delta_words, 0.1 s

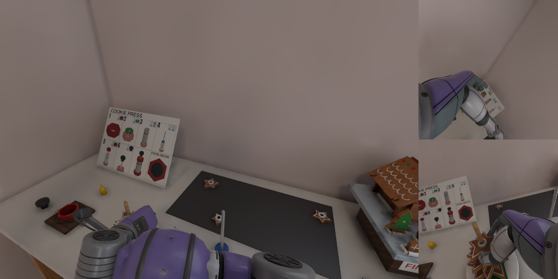R -214 438 386, -52 68 51, 70 0 71, 26, tips 16 18 124, 15 73 125, 7 45 63, -10 43 56. L -314 -46 259, 64 40 65, 72 0 -70, 96, tips 15 12 123, 21 -106 124, 4 -106 125, -13 -107 122. Base. Camera 549, 0 44 90, 100 0 0

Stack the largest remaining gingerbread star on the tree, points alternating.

R right 0 close 14t499500500i500499500m500500500r500500500
